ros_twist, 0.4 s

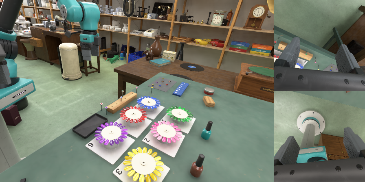R 503 -254 223, 0 0 -100, 0 -100 0, 94. L 554 203 188, 0 0 -100, 2 100 0, 76. Camera 890 -495 401, -12 88 -47, 98 17 7

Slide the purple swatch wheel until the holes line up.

right_twist: {linear: {x: 0.000, y: 0.000, z: 0.000}, angular: {x: 0.00, y: 0.00, z: 0.00}}
right_gripper: {position: 0.094}
left_twist: {linear: {x: 0.140, y: -0.194, z: -0.084}, angular: {x: 0.00, y: 0.01, z: -0.24}}
left_gripper: {position: 0.025}
